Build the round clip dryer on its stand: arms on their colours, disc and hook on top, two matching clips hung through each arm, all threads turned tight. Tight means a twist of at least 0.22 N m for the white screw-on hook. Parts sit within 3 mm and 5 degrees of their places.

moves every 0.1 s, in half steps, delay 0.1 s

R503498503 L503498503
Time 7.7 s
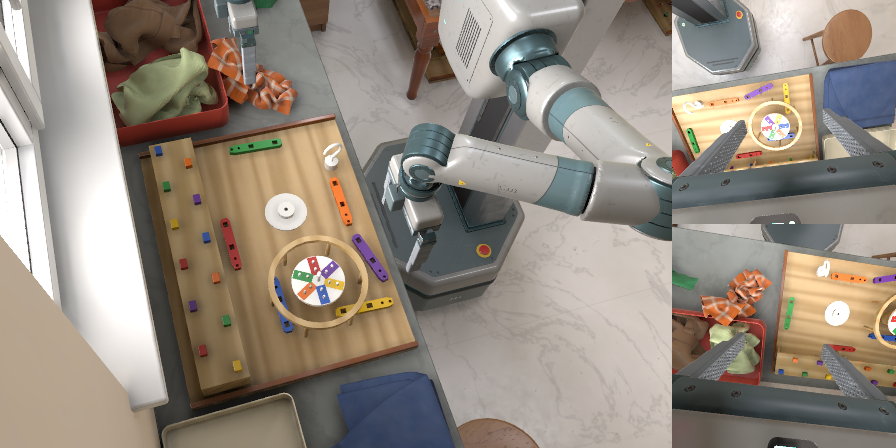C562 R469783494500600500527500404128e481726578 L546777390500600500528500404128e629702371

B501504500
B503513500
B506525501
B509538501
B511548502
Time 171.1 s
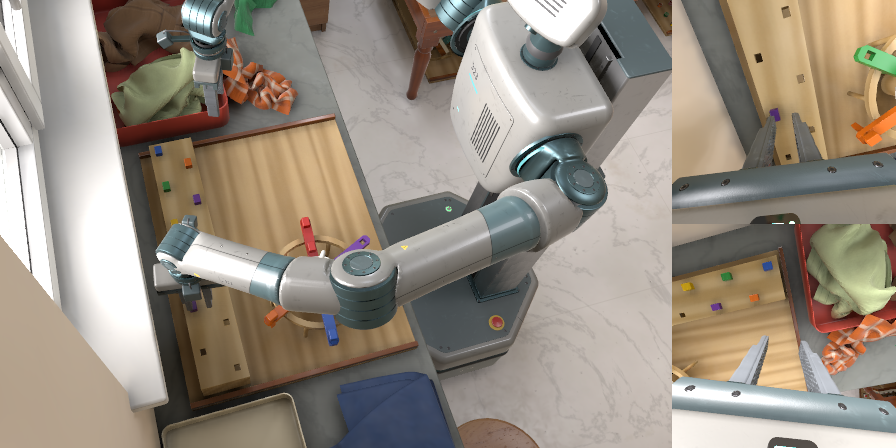C562 R453814486500600500508500600052e492728560 L448842378501600500597499525028e525748354

L496530499
hold
L501502499500500503500
L503498500
hold
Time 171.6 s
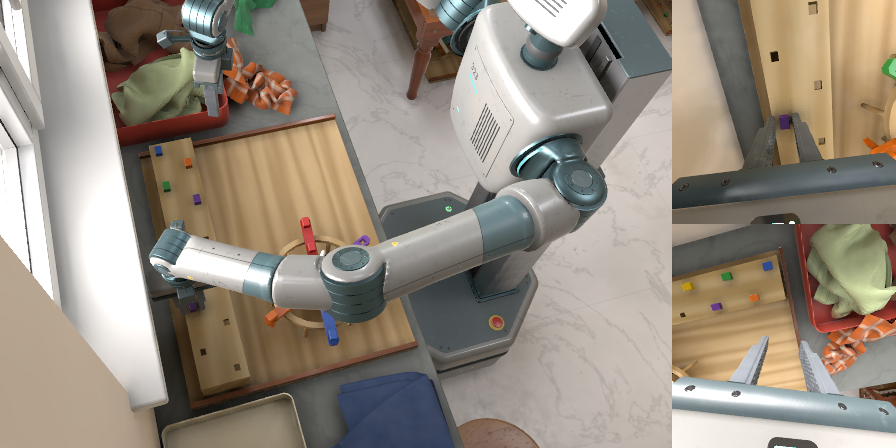C562 R454813486500600500508500600052e492728561 L447847378500600500596500529028e524750355

L503498500500500500472
hold
hold
hold
L504494498
L504472498
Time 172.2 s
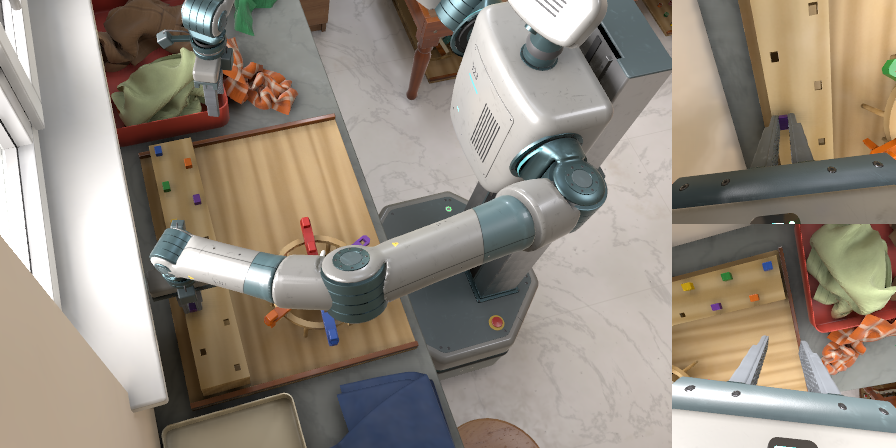C562 R453814486500600500508500600052e492728561 L447847378500600500596500529015e524750355

L504446498e501472501
L503414500e503454503
L507400504500502500500e508446500
L522408517500510500500e515444492
L544430535500518500500e518446486
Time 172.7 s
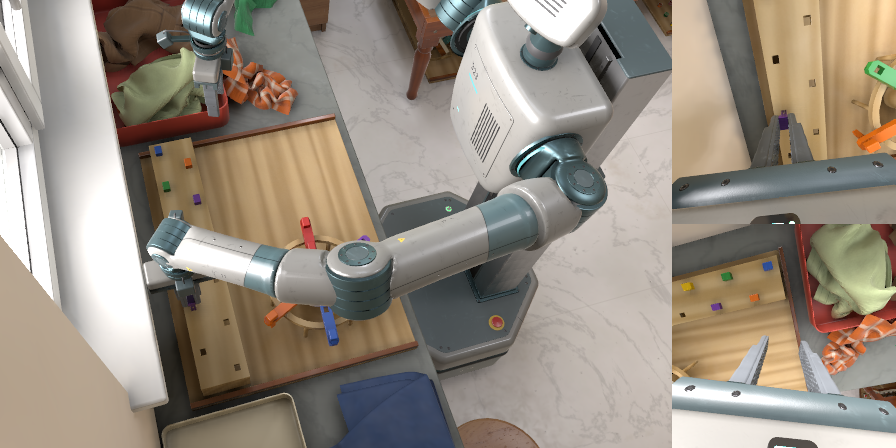C562 R454814486500600500508500600052e492728561 L447833379500600500596500528015e526740353

L570448560500530500500e522448482
L589458575501540499500e523452480
L601462586501546499500e523452483
L606464585501548499500
L610466578501548499500
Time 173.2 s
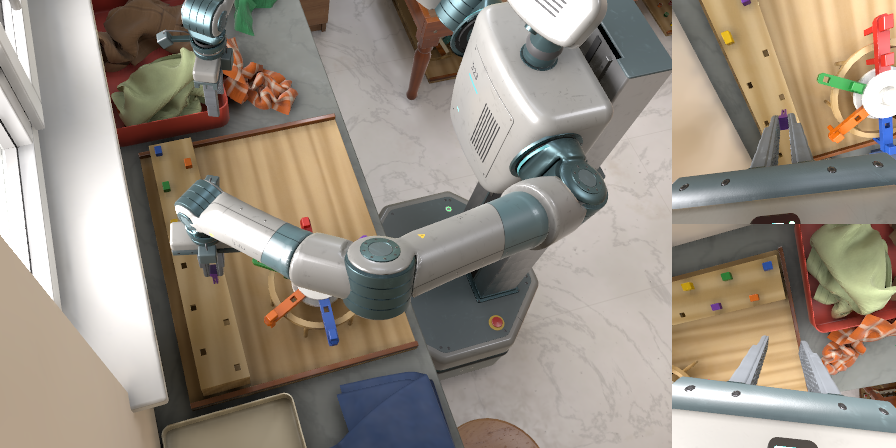C562 R454813486500600500508500600052e492727561 L466821395499600499600501498015e532727348

L614466568500550497500
L620468555500550497500e527464482
L624466542501550499500e534462477
L630468529501548499500
L631468516501548499500
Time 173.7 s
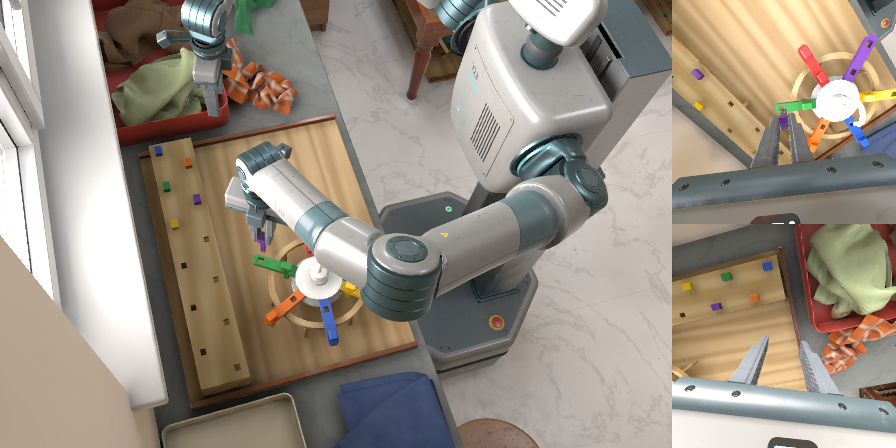C562 R453814486500600500508500600052e492728560 L488815406499600499594501465015e540717343

L631472505500546497500
L626480498500544497500
L614496496500540497500e535492464
L599512495500536497500e524502470
L579534496500528497500e507516480
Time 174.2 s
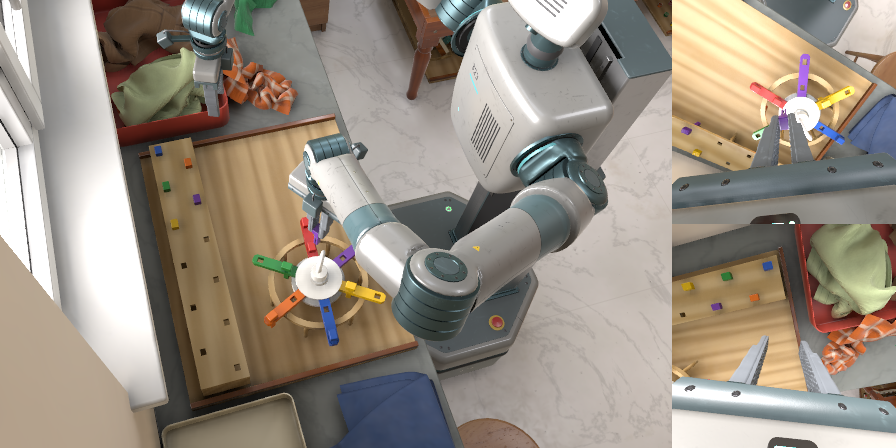C562 R454813486500600500508500600052e492728560 L517811407499600500575501434015e549713335

L562554497500520497500e495530485
L541564497501514499500e485538492
L524562497
L511542499
hold
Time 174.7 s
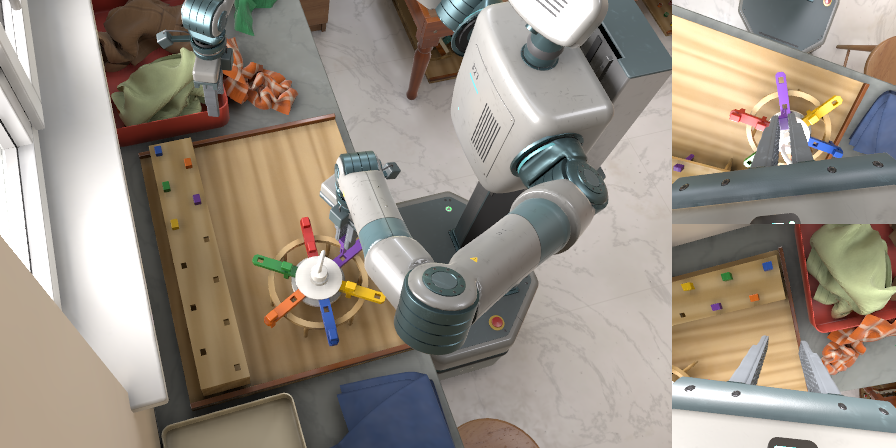C562 R453813486500600500508500600052e492727560 L525823407500600500568500427015e547720333

hold
hold
L503508500500502500500
L501518499
L501524499
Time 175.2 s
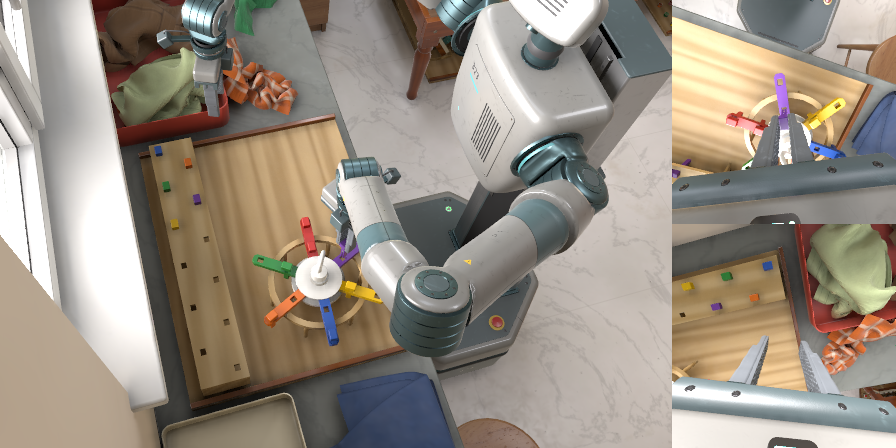C562 R454813486500600500508500600052e492728560 L526826407500600500568500426015e546721333

L501520499
L503512500
hold
hold
hold
L503522500
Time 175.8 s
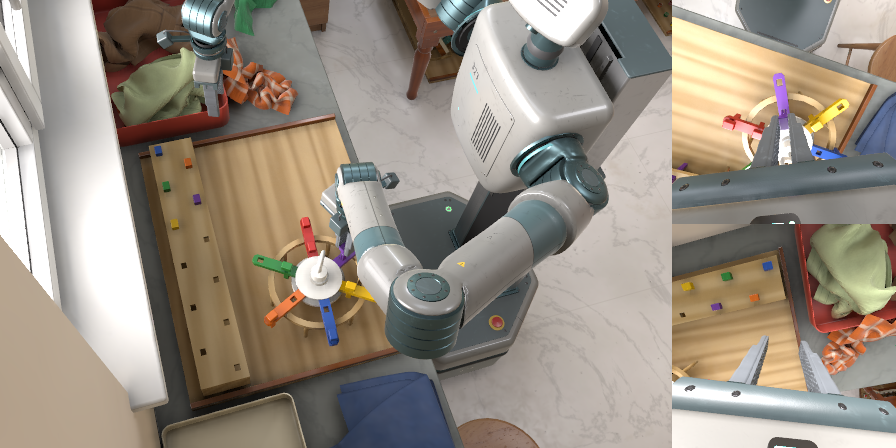C562 R454813486500600500508500600052e492727560 L526828407500600500568500426015e545723333

L503546500
L503562500
L500560500
L501542499
hold
